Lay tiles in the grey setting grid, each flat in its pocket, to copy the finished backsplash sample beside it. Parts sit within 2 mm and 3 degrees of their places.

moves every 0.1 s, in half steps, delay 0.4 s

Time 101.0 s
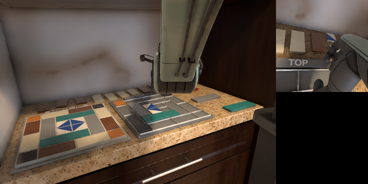C520 R515579471480598501508500600031t522521630i522591632m508553589r487548580e520528355

R486500500500498500500 B500500492
R482500499500498500500 B500500492
R480498497500496500500 B500500491
R478498497500496500500 B500500491
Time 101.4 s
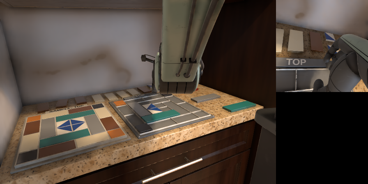C520 R516579471480598501508500600031t522521630i522591632m508553589r487548580e520528355

R476498499500496500500 B500500490
R476500497500496500500 B500500489
R476500497 B500500488
R472500497500496500500 B500500488
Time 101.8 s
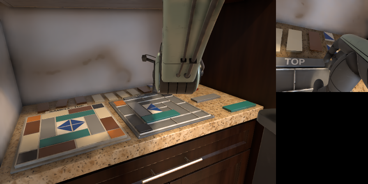C520 R517579472480598501508500600031t522521630i522591632m508553589r487548580e520529355

R470500497500494500500 B500500487
R468500498500494500500 B500500487
R468500498500496500500 B500500486
R464500496500496500500 B500500485
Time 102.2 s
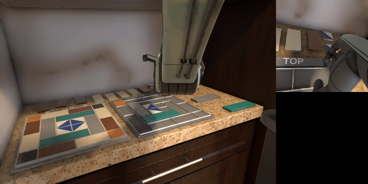C520 R518579472480598502509500600031t522521630i522591632m508553589r487548580e521529355

R464500496500494502500 B500500485
R464500497500494502500 B500500484
R460500497500494500500 B500500484
R458500496500494500500 B500500483
